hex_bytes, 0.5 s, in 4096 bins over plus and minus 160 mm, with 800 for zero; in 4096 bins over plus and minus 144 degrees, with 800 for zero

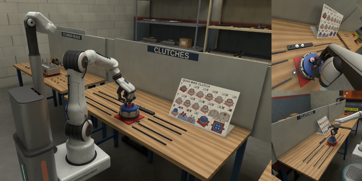R -62 634 1401, -14 99 2, 98 14 -11, 0, tips 25 52 154, 26 80 157, 9 64 89, -14 61 80, -31 59 72. Base. Camera 755, 1 36 93, 100 -2 0

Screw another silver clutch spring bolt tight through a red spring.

8217DC7FF81F889B26FFF800800800800800800800800800800800800800800800800800800
